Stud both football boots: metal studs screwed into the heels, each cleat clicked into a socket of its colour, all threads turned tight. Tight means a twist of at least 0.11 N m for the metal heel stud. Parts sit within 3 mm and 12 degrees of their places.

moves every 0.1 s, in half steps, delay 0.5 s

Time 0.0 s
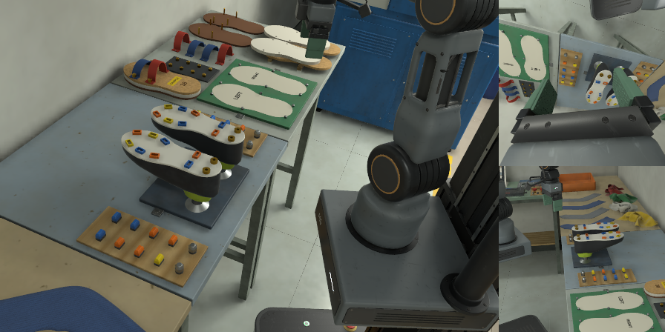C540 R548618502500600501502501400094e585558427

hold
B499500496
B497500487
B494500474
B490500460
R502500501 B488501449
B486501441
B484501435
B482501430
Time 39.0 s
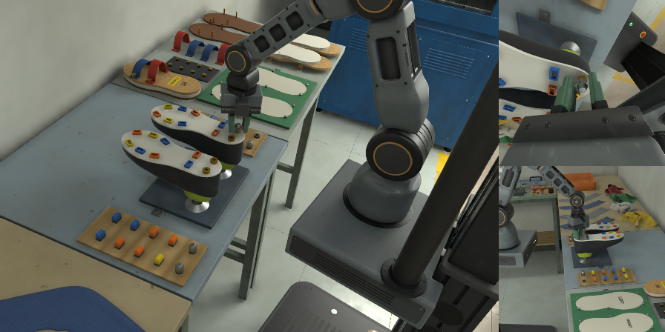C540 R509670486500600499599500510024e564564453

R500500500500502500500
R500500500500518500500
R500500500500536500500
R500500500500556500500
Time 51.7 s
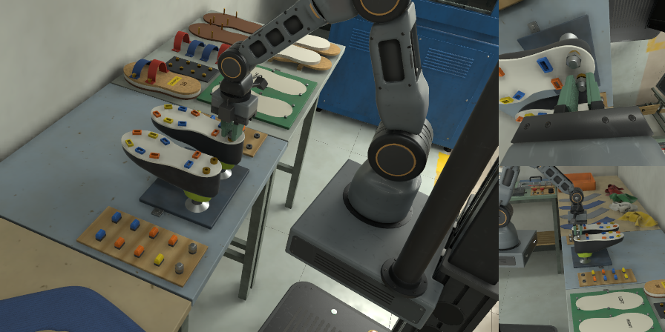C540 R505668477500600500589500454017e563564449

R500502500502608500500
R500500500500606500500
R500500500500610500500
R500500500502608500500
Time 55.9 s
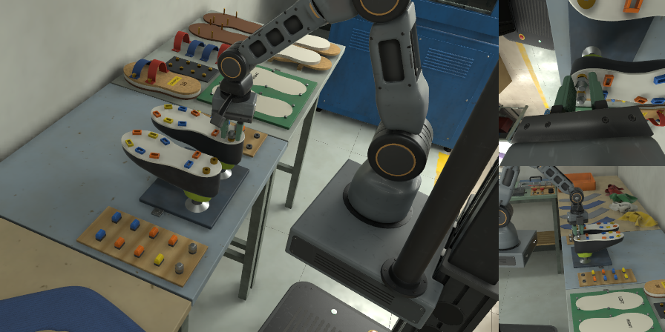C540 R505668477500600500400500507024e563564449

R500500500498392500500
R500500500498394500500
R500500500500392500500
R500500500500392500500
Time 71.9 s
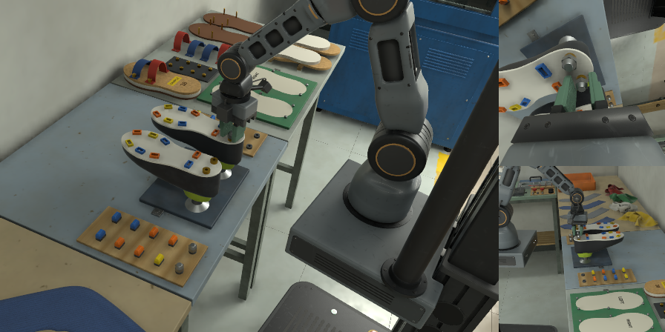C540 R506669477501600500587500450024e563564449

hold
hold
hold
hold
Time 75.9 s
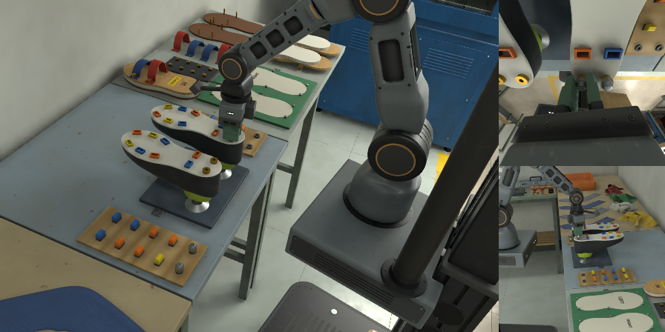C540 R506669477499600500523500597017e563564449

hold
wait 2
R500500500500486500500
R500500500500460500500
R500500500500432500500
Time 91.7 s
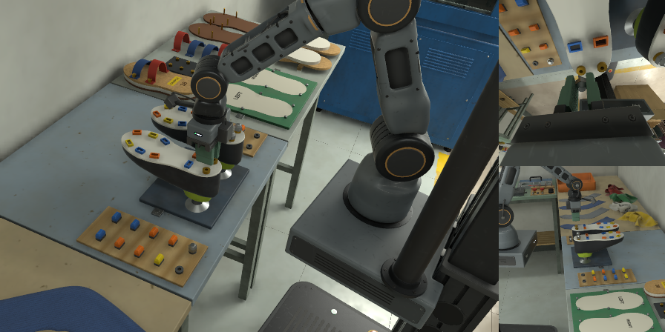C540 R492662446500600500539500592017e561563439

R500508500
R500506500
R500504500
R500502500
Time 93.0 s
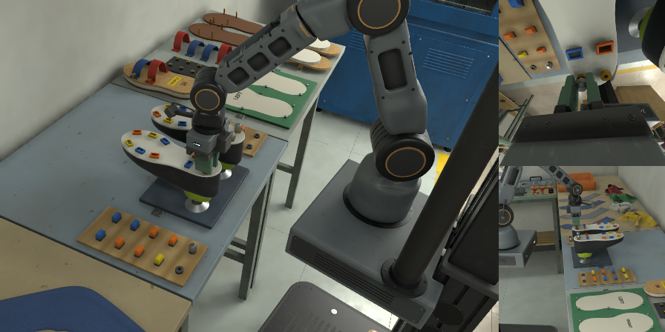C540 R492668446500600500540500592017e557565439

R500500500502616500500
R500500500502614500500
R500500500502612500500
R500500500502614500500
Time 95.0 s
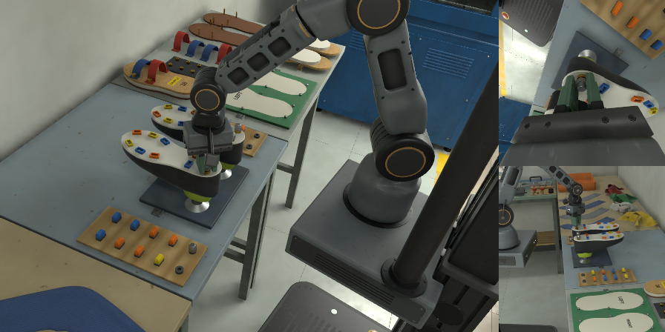C540 R492669446500600500405500470017e557565439

R500500500502586500500
R500500500502566500500
R500500500502546500500
R500500500502524500500
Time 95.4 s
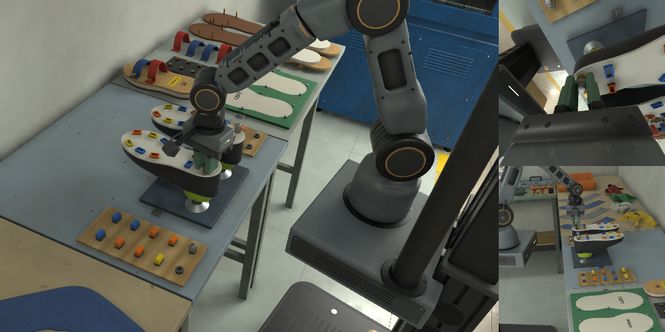C540 R492669446500600500416500554017e557565439

hold
hold
R500500500500500500510
R500500500500500500507
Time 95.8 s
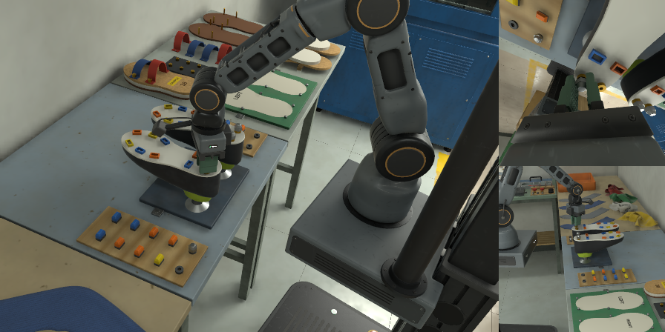C540 R492669446500600500472500596017e557565439

hold
hold
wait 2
R500498500500496500500
R500498500500474500500
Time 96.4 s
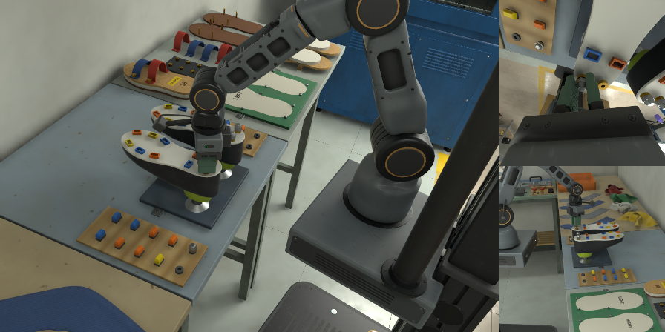C540 R492669446500600500488500599017e557565439

R500500500500446500500
R500500500498420500500
R500500502498400500500
R500500502498394500500
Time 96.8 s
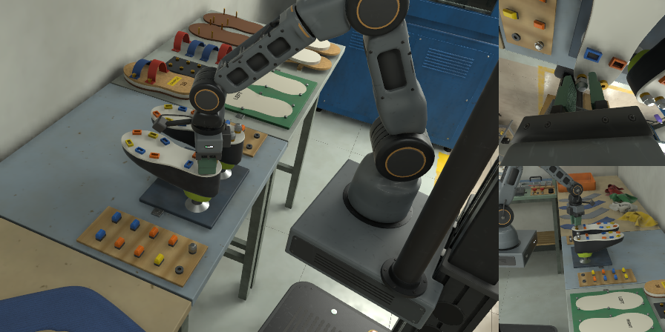C540 R492669445500600500488500599024e557565439

R500500500498392500500
R500500500500392500500
R500500500500392500500
R500500500498392500500
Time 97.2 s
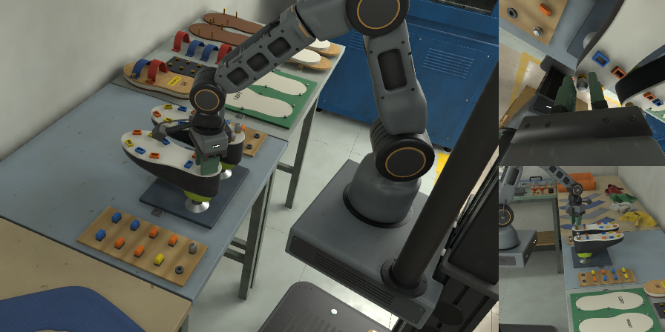C540 R492669445500600500451500587024e557565439

R500500500498392500500
R502500500500392500500
R502500500500392500500
R500500500498392500500
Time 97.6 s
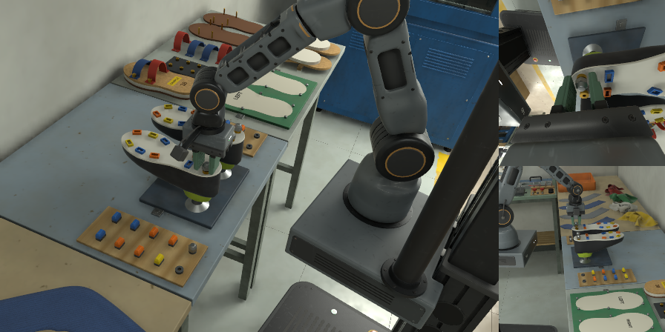C540 R492669446500600500403500524024e557565439

R500500500498392500500
R500500500500392500500
R500500500500390500500
R500500500500392500500
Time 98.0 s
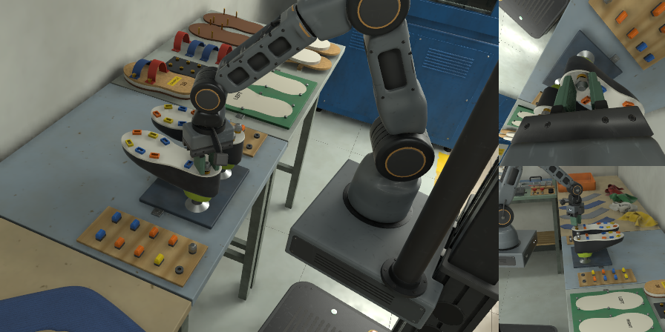C540 R492669446500600500417500444024e557565439

R500500500500392500500
R500498500500392500500
R500498500498392499500
R500500500498392499500
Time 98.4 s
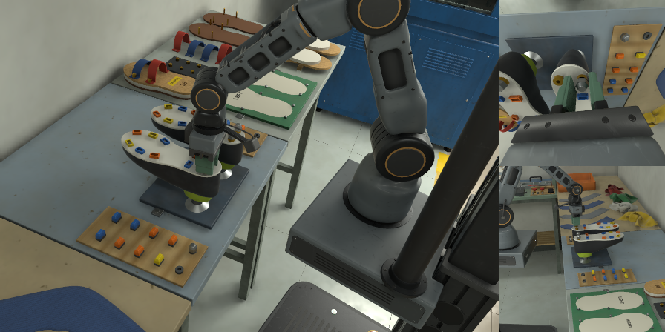C540 R492669445500600500486500401024e557565439

R500502502500392500500
R500500500500392502500
R500498500498394500500
R500500500498406500500
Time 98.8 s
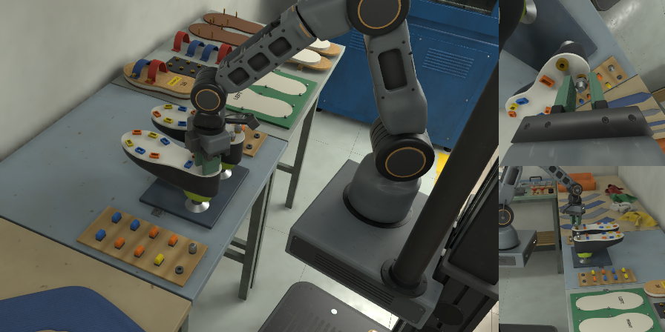C540 R492669445500600500555500417024e557565439

R500500500500420500500
R500500500500442500500
R500500500500462500476
R500500502500482500500
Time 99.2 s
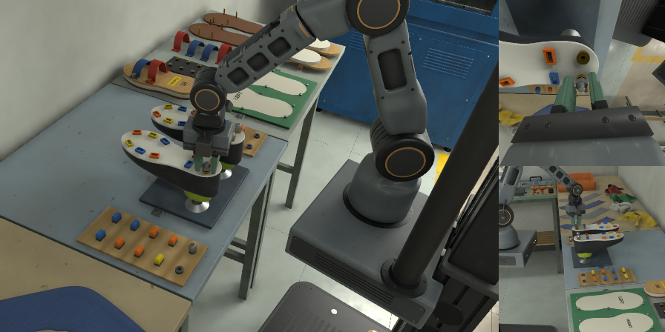C540 R492669445500600500600500495024e557565439

R500500500500494500500
hold
R500500500500504500500
R500500500500518500500
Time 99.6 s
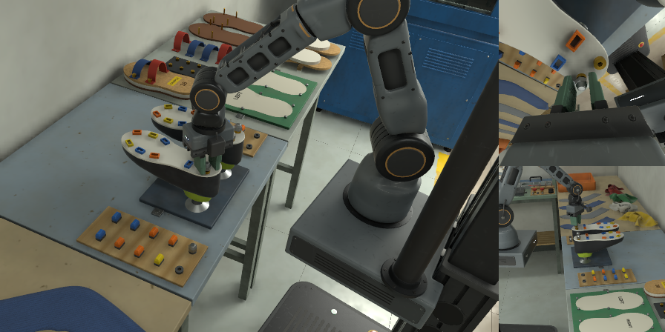C540 R492668445500600500585500553024e557565439

R500500500500536500500
R500500500500558500500
R500500500500576500500
R500500500500594500500
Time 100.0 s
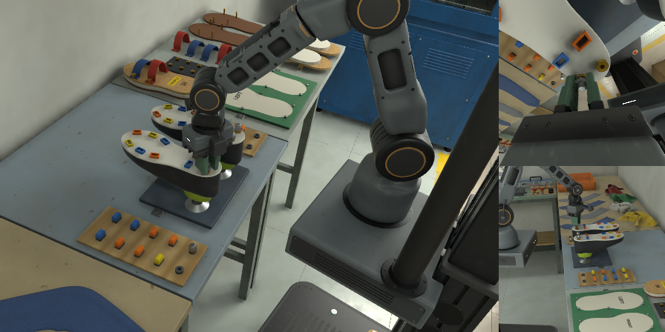C540 R492669446500600500580500560017e557565439

R500500500502606500500
R500500500502610500500
R500500500502612500500
R500500500502612500500
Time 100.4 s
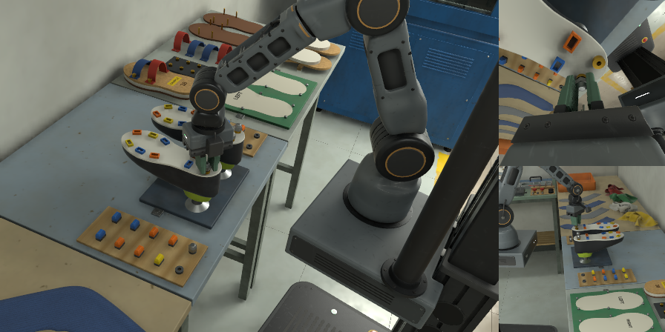C540 R492669446500600500593500537017e557565439

R500500500502612500500
R500500500502610500500
R500500500502612500500
R500500500502612500500
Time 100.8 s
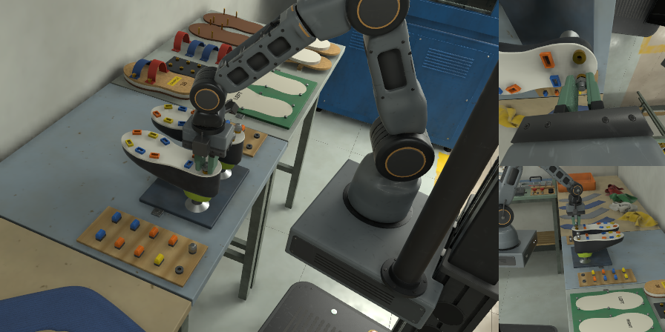C540 R492669445500600500592500461017e557565439

R500500500502612500500
R500500500502612500500
R500500500502612500500
R500500500502612500500
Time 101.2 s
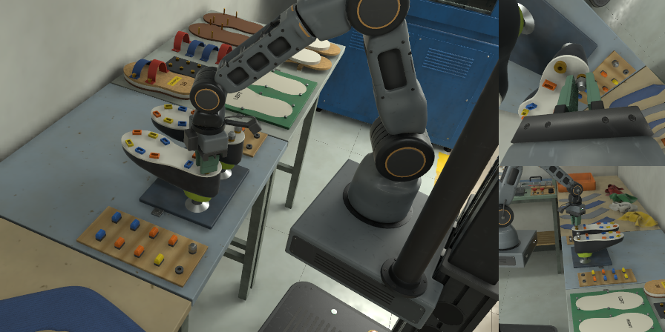C540 R492669446500600500541500409017e557565439

R500500500502612500500
R500500500502612500500
R500500500502610500500
R500500500502612500500
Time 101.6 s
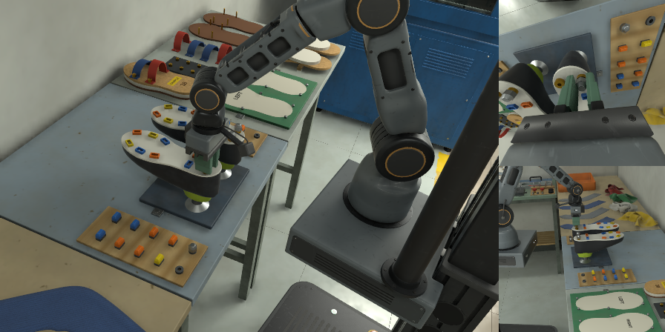C540 R492669446500600500457500409017e557565439

R500500500502612500500
R500500500502612500500
R500500500502610500500
R500500500502598500500
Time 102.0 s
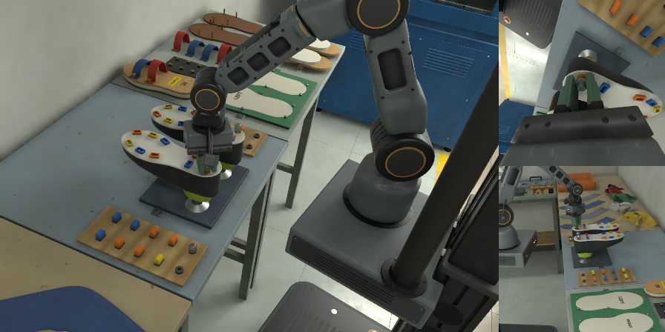C540 R492669446500600500404500474017e557565439

R500500500502584500500
R500500500500564500500
R500500500500546500500
R500500500502526500500
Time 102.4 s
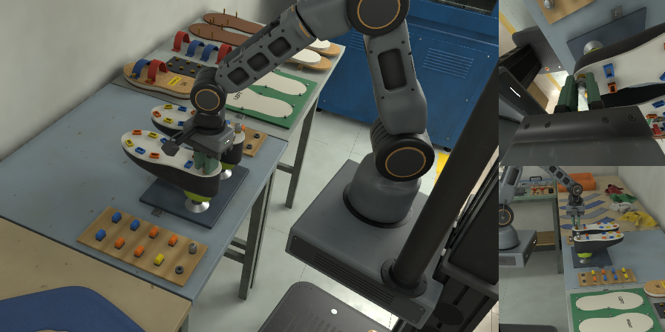C540 R492669446500600500417500556017e557565439

hold
R500500500500500500500
hold
hold
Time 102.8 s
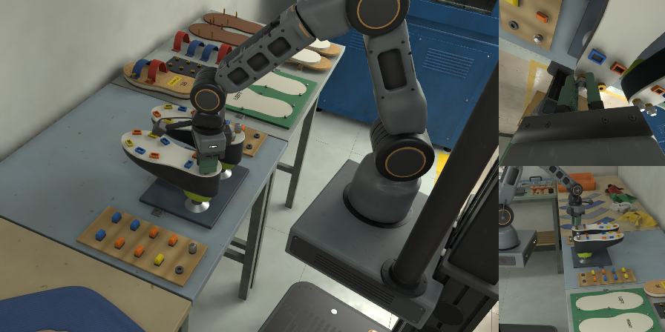C540 R492669446500600500473500596017e557565439

R500500500500500500510
R500500500500500500507
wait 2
R500500500500496500500
R500500500500472500500
R500500500500444500500
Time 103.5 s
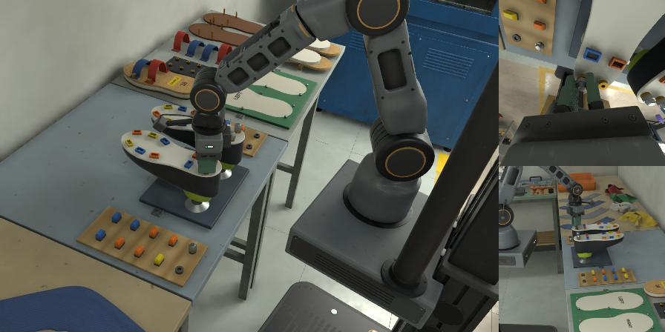C540 R492669446500600500489500599017e557565439

R500500500500420500500
R500500500498402500500
R500500502498394500500
R500500502500392500500
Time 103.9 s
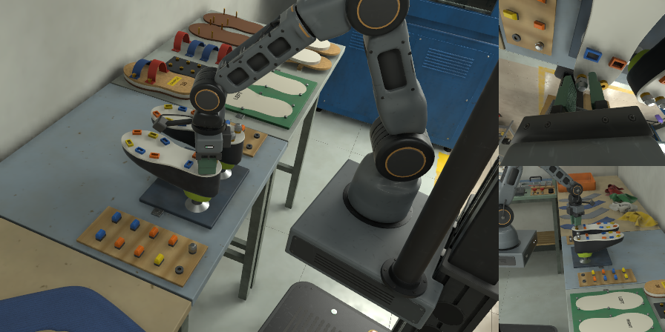C540 R492669446500600500488500599024e557565439

R500500500500392500500
R500500500498392500500
R500500500498392500500
R500500500500392500500
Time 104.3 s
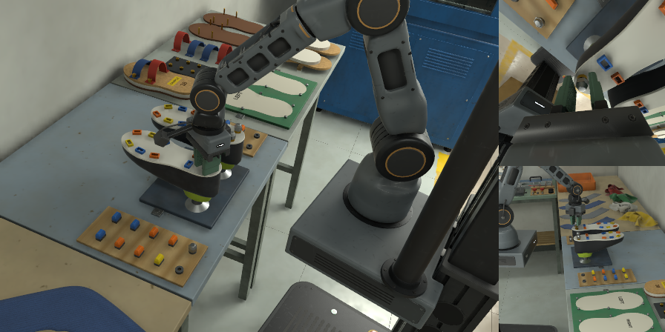C540 R492669445500600500435500576024e557565439

R500500500500392500500
R500500500500392498500
R500500500500392500500
R500500500498392500500
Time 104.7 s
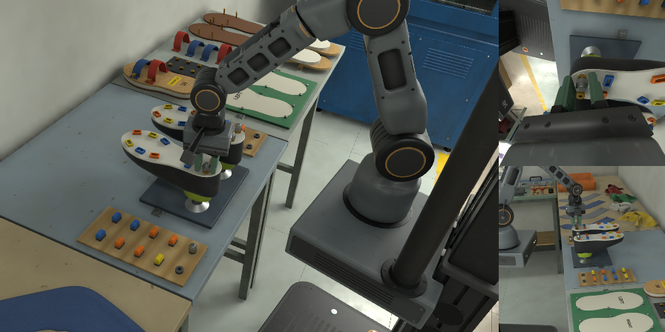C540 R492669446500600500400500504024e557565439

R502500500498392500500
R500500500500392500500
R500500500500392500500
R500500500500392500500
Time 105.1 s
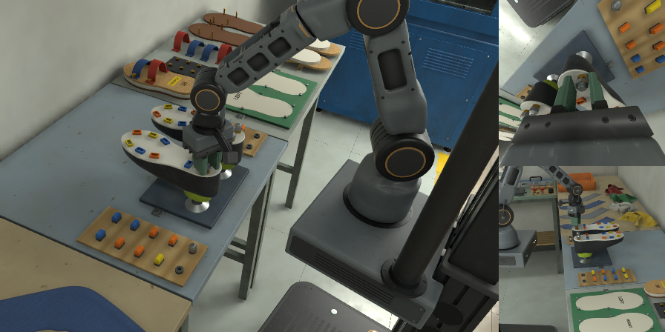C540 R492669446500600500430500428024e557565439

R500500500500392500500
R500500500498392500500
R500500500498392499500
R500500502500392500500
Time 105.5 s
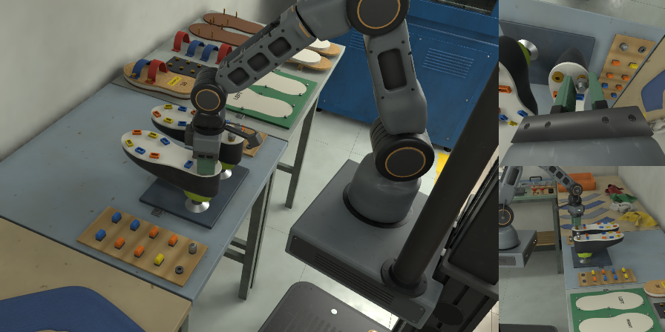C540 R492669446500600500506500400024e557565439

R500500500500392500500
R500500500500394500500
R500500500498406500500
R500500500498420500500
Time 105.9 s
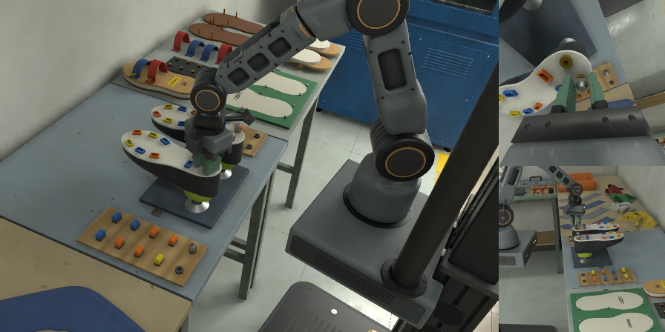C540 R492669445500600500571500429024e557565439

R500500500500442500500
R500500500500462500476
R500500500500480500500
hold
